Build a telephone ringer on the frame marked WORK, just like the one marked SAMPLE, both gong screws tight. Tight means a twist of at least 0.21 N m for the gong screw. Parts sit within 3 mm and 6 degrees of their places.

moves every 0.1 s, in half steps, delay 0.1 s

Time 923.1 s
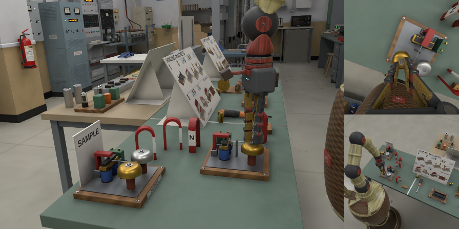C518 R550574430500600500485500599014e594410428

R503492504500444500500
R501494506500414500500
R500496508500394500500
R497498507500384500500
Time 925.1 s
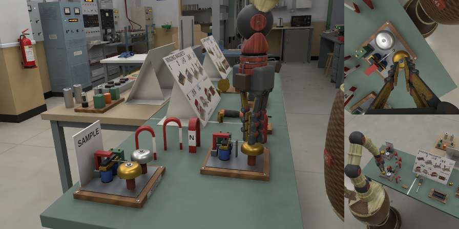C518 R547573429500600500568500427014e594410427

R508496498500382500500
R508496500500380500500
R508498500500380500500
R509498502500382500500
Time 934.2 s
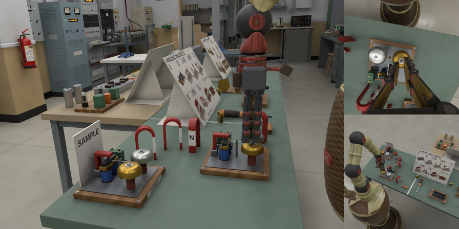C518 R546573430500600500503500400013e593410428

R505496495500380502500
R507498496500380500500
R509498496500382500500
R508498498500382500500
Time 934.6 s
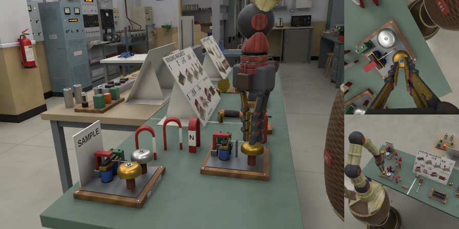C518 R547573429500600500575500434013e594410427

R508496498500380500500
R510496500500380500500
R511496502500380500500
R509498504498382500500
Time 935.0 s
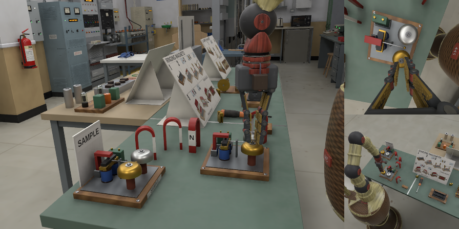C518 R548573428500600500599500510013e595410426

R507498505498382500500
R507498507500382500500
R507498507500390502500
R507500507500408500500
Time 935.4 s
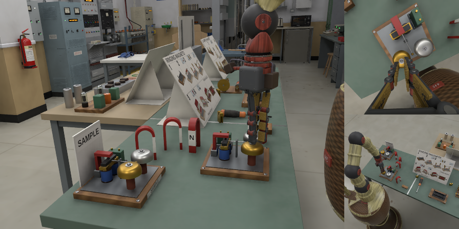C518 R549573429500600500568500573013e595410427

R505502505500436500500
R503504504500468500500
hold
R502502502
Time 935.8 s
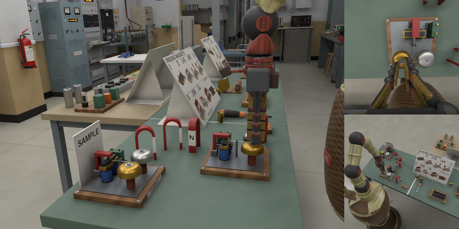C518 R550574429500600500527500596013e595410427

hold
hold
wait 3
R502498502
R502500502
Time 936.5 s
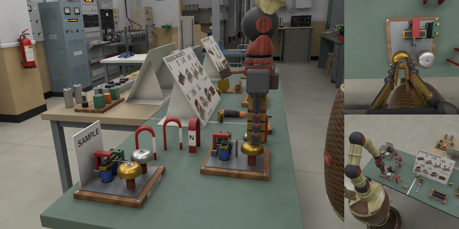C518 R550575429500600500527500596013e594410427

hold
hold
hold
R502498502500500500487
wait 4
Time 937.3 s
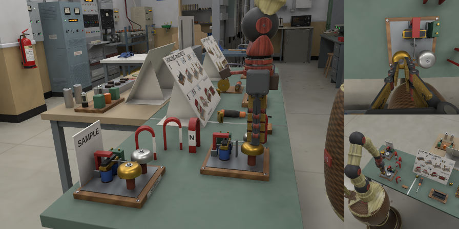C518 R550575429500600500527500596013e594411427

hold
hold
hold
hold
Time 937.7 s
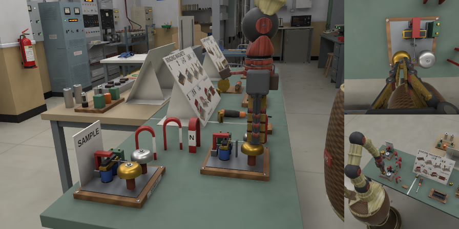C518 R550575429500600500527500596008e594411427

hold
R502496500500516500500
R502496498500542500500
R500496498500572500500
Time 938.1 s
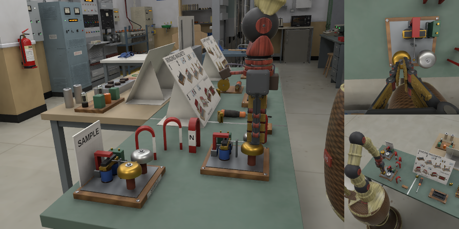C518 R550575429500600500530500595007e594411427

R499496496500596500500
R497496496500612502500
R495496497500618502500
R496496499498620500500
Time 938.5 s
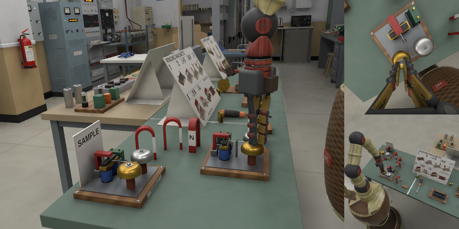C518 R549575428500600500579499561007e593411427

R494496501498620500500
R494496501500620500500
R495496503500618500500
R497496505500618502500
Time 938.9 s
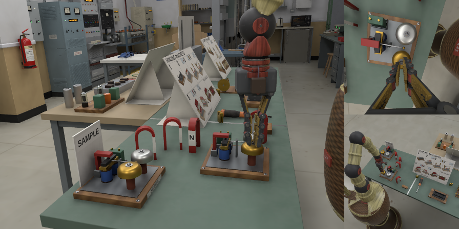C518 R548575428500600500600500493007e593411427

R497496507500620502500
R497496507500620500500
R500496508500620500500
R500496508500618500500
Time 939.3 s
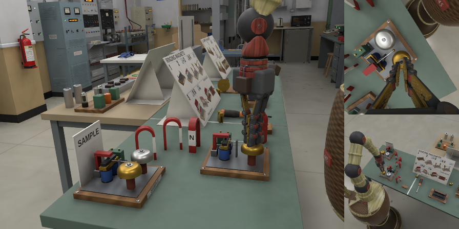C518 R547575429500600500554500416007e592411427

R502496508500618500500
R504496507500620500500
R505496507500620500500
R505496507500620500500
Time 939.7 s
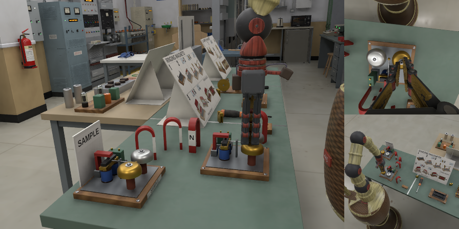C518 R546575430500600500475500403007e592411428

R507496507500620500500
R509496504500620500500
R509496504500618500500
R509496502500618500500
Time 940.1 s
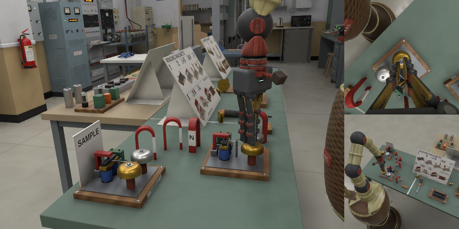C518 R547575432500600500412500453007e592411428

R510496500500620500500
R510496498500620500500
R508496498498618500500
R507496496498618500500
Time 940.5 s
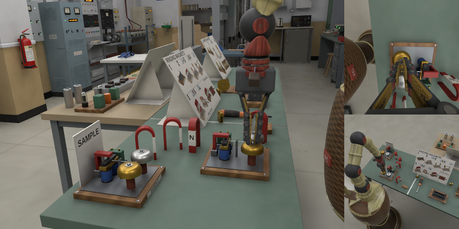C518 R549575432500600500406500533007e593411428

R507496495500620500500
R505496495500610500500
R503496495498592500500
R504496497498562500500
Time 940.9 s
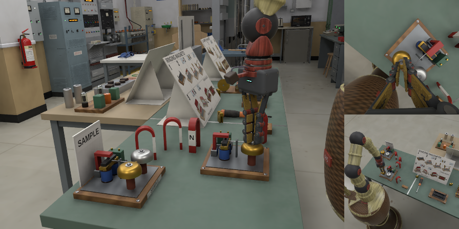C518 R550575431500600501458499591007e594411428

R502496500500530500500
hold
hold
hold
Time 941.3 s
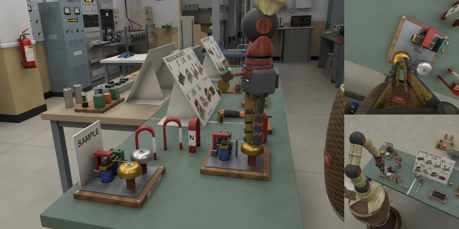C518 R550575430500600500485500599007e594411428

R502496502498500500510
R502496502498500500506
hold
hold
hold
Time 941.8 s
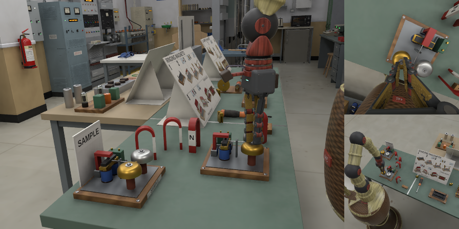C518 R550575430500600499485501599009e594411428

hold
R502494502
R502490502
R502490502500486500500
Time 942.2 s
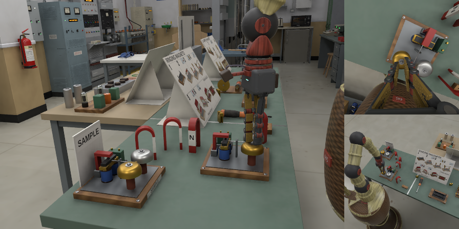C518 R550575430500600499485501599014e594410428

R503492504500462500500
R501494506500432500500
R499496506500406502500
R497496507500392502500
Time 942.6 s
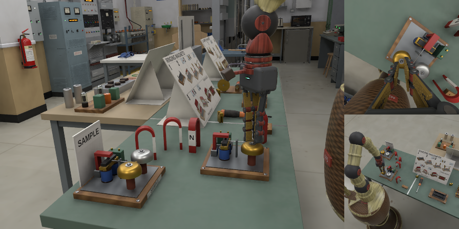C518 R550574431500600500462500592014e595410428

R497496507500386500500
R497496505500386500500
R496498503500386500500
R495498503500386500500
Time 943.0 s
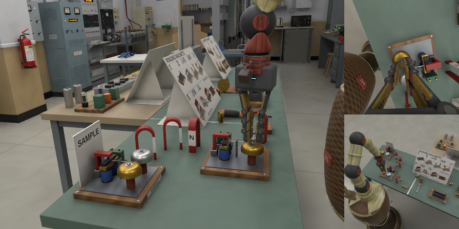C518 R549573431500600500408500540014e595410428

R494498501500386500500
R496496501500388500500
R498496498500388500500
R497496496500386500500
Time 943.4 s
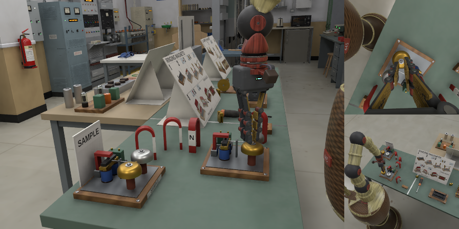C518 R547574431500600500404500473014e594410428

R497498496500386500500
R497500496500396500500
R500500498498412500500
R502502498498440500500
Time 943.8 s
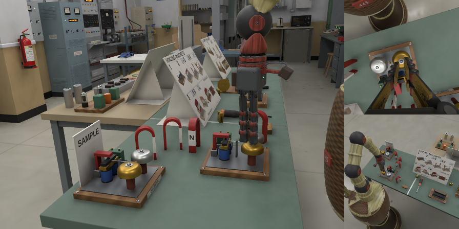C518 R546574431500600500458500409014e593411428

R502502500500470502500
R502504502
R502502502
hold
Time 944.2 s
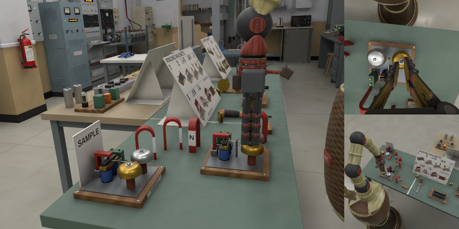C518 R546575430500600500485500401014e592411428

hold
R502498502500500500486
hold
hold
hold
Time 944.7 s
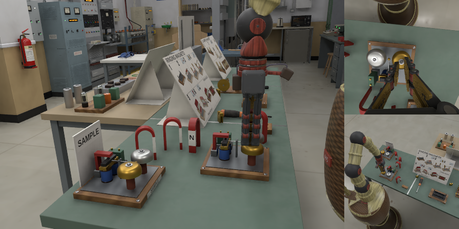C518 R546575430500600500485500401012e592411428

hold
hold
hold
hold
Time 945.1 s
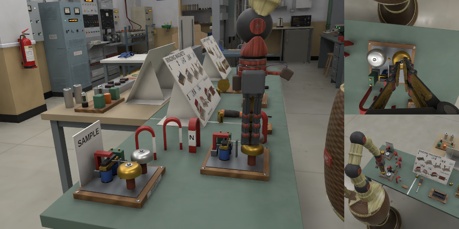C518 R546575430500600500485500401008e592411428

R502496502498506500500
R502496502498528500500
R503496504500554500500
R505496505500582500500
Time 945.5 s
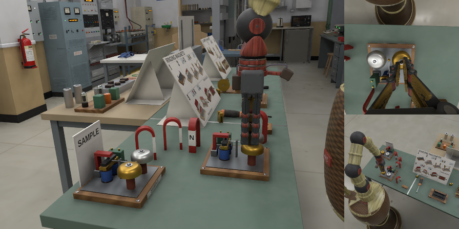C518 R546575430500600500473500404007e592411428

R505496507500602500500
R507496507500612500500
R507496505500612500500
R509496504500614500500
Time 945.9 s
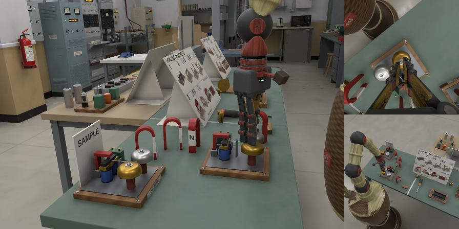C518 R547575431500600500423500436007e592411428

R509496502500614500500
R508496500500614500500
R508496500500614500500
R508496498498614500500
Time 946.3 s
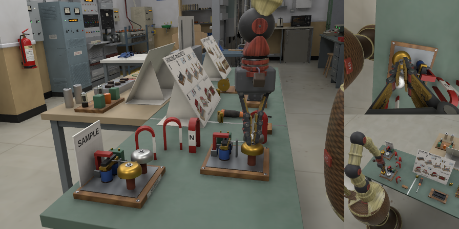C518 R548575432500600500402500518007e593411428

R507496496498614500500
R507496496500614500500
R505496495500610500500
R503496495500596500500
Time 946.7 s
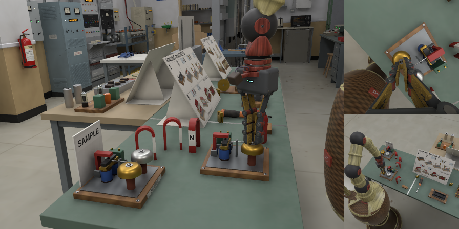C518 R550575431500600500444500583008e594411428

R501496496498576500500
R499496496500544502500
R498494498500518502500
hold
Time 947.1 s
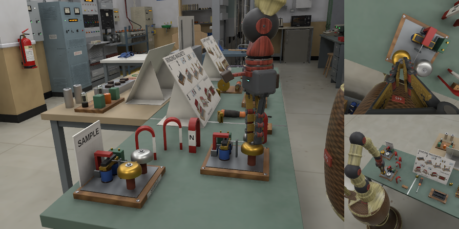C518 R551575430501600501485500599006e594411428

hold
R498496498498498502510
R498496498498498502508
hold
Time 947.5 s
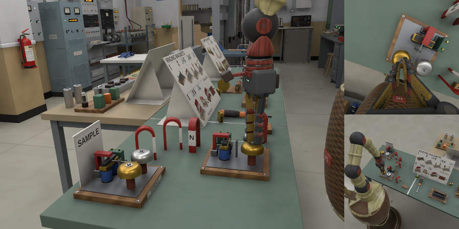C518 R551575430501600500486500599006e594411428

hold
hold
R496496501
hold
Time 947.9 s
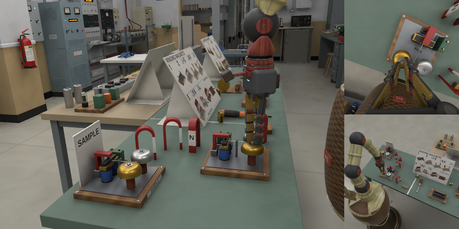C518 R551575430501600500486500599014e594411428

hold
R496492501e492494500
R496480501e492482500
R496462501e494466499
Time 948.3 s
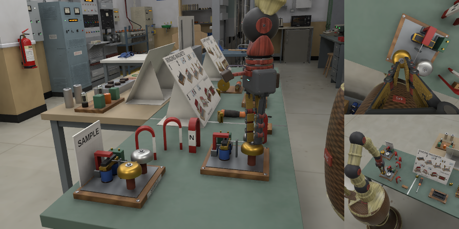C518 R550575430501600500486500599014e593410428

R502450502e500456500
R504438501e506448499
R505440503500500500500e504450499
R502448502e496454501
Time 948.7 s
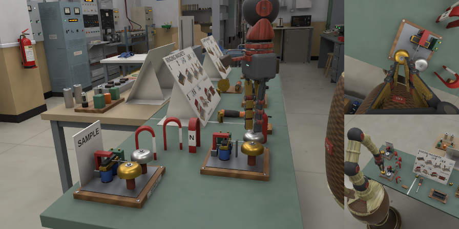C518 R550566430500600500485500599014e594402428

R502454502e492458500
R502458502e490460500
R502468502e486468501
hold
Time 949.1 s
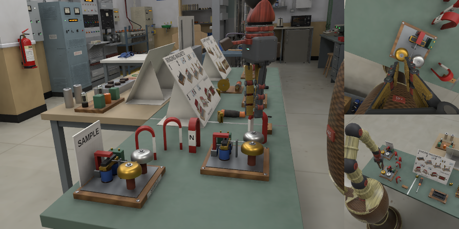C518 R550556430500600500485500599015e594392428

hold
hold
hold
hold
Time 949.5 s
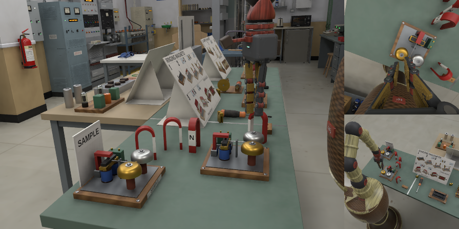C518 R550555430500600500485500599014e593390428

R504500518500502500529
R503506536500504498500
R504512560499506494500
R504518581498506492500
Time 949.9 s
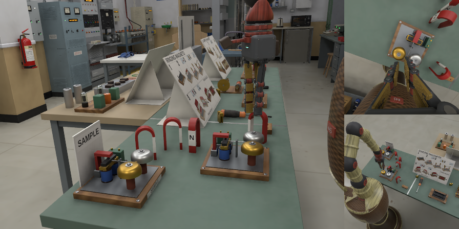C518 R550556434501600500487501599016e593391429

R505524605498508492500
R507526619500510490500
R507528627500512490500
R507528627502512489500
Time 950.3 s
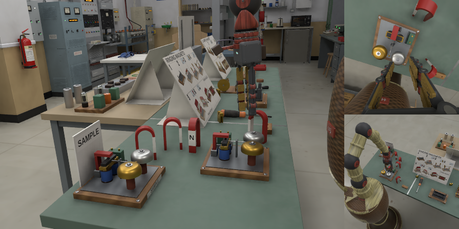C518 R551561455508600497493503600044e587396442

R507530629502512489500
R507528629502512487500
R507530627502512487500
R507528627504510489500
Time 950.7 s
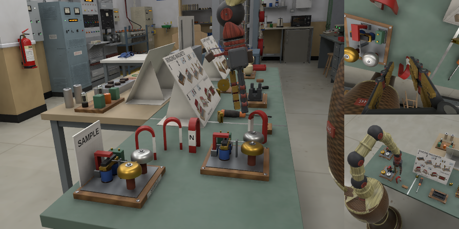C518 R552568480515599495502505600043e582404459

R507528627504510489500
R507528627504510489500
R505530626504512487500
R505528626504510487500
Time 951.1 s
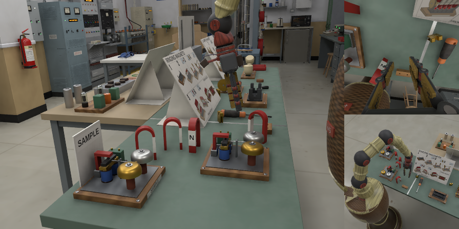C518 R553573503521597494509505599043e579415475

R504528624504510489500
R506528621504510489500
R505524607504510489500
R505518589504506491500
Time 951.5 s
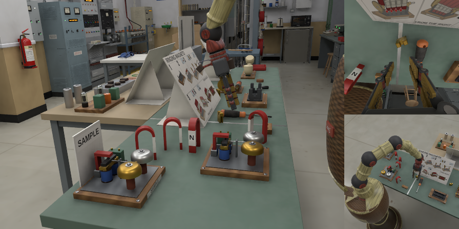C518 R553580528529595492517503598043e577428490

R502512563505504495500
R502506540505502497500
R502500520504502497500
hold
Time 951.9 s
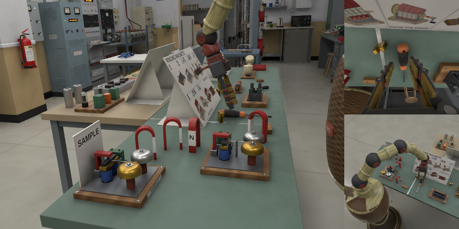C518 R554584543533594492521501598043e577437497

hold
hold
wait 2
R501496496
R501496494
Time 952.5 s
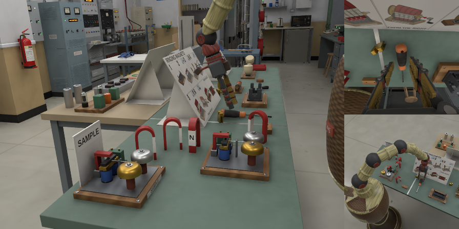C518 R554584543534594492521500598043e577438498

hold
hold
hold
R502508500
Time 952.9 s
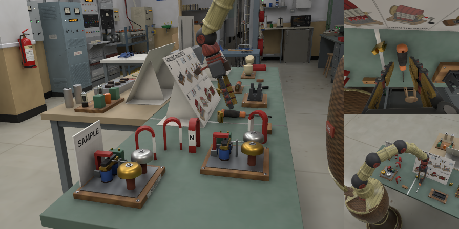C518 R554584543534594492521500598043e577438497

R504522501502500502500
R504534501
R502534500
R502526498
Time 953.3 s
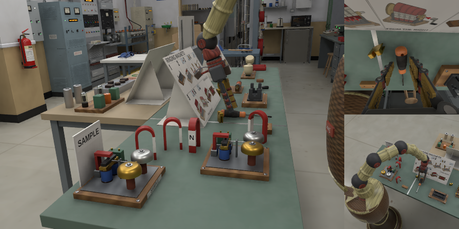C518 R554589543533594493522500598043e576441498

R502518498
hold
hold
hold
